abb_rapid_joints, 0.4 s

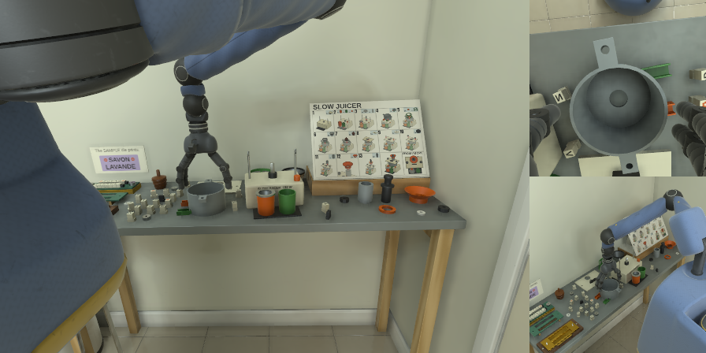R joints 104 21 -115 107 -68 7 81, 706 -28 95, 0 -1 -100, -6 100 -1, 140, tips 0 -82 177, 15 81 178, -15 80 178. Torso joints 725. Base. Camera -116 -451 426, 91 24 -33, 24 -97 -4
MoveAbsJ [104.5,21.5,-114.6,107.3,-68.3,6.9,81.0], vmax, fine, tool0;
g_MoveTo 140.0;
Set_thumb [0.0,-82.0,176.8];
Set_index [15.2,80.9,178.1];
Set_middle [-15.2,80.1,177.8];
Set_torso [725.5];
Set_base [0.0,0.0,0.0];

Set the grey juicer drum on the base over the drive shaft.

MoveAbsJ [102.9,21.0,-116.0,106.8,-66.6,5.1,80.8], vmax, fine, tool0;
g_MoveTo 140.4;
Set_thumb [0.0,-82.1,176.3];
Set_index [15.2,80.4,178.0];
Set_middle [-15.2,80.5,177.8];
